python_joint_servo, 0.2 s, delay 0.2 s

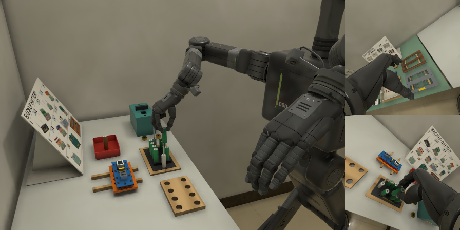R joints 104 77 -109 135 52 -70 73, 388 -293 140, 0 0 -100, 99 -12 0, 9, tips 15 34 124, 24 56 126, 6 59 125, -10 42 56, -22 42 51. L joints 88 62 -50 118 77 -102 48, 418 282 340, 0 0 -100, -100 0 0, 96, tips 15 12 123, 21 -106 124, 4 -106 125, -13 -107 122, -28 -104 102. Torso joints 353. Base. Camera 751 561 627, -38 -82 -42, -91 42 0
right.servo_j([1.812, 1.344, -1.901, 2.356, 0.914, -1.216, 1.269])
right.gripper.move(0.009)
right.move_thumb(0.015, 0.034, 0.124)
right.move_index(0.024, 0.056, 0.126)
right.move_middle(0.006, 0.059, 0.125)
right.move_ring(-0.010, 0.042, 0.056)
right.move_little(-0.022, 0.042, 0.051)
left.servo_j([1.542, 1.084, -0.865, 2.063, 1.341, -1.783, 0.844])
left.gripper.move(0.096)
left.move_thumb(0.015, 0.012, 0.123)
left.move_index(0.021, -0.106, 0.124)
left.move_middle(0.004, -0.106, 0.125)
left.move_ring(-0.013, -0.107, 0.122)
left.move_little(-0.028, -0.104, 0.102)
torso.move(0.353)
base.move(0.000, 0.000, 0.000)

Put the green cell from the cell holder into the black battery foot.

right.servo_j([1.726, 1.318, -2.001, 2.362, 0.697, -1.154, 1.395])
right.gripper.move(0.000)
right.move_thumb(0.017, 0.048, 0.120)
right.move_index(0.022, 0.048, 0.123)
right.move_middle(0.005, 0.052, 0.122)
right.move_ring(-0.011, 0.042, 0.057)
right.move_little(-0.022, 0.042, 0.050)
left.servo_j([1.540, 1.085, -0.865, 2.064, 1.340, -1.782, 0.844])
